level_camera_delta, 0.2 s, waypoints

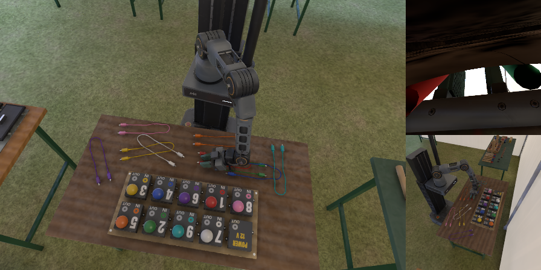R 41 1031 505, -86 50 8, -9 0 -100, 27. Base. Camera 1058, 3 84 53, 100 -3 0

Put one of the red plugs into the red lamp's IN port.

R500502500500502500473 B500500500
